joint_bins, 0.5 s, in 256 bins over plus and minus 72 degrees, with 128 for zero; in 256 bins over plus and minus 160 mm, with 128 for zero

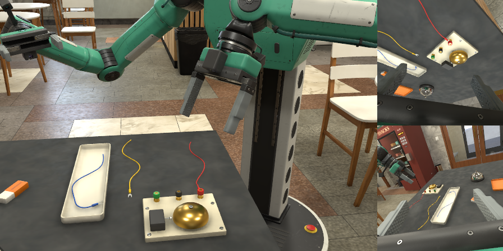R joints 13 47 12 99 121 -69 129, 581 -385 213, 46 89 -7, 88 -46 -13, 110. L joints 86 38 -85 114 -117 78 -125, 611 98 150, 48 -14 -87, 36 93 5, 110. Torso joints 567. Camera 1165 377 396, -80 -46 -39, -50 87 1

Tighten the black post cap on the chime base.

done
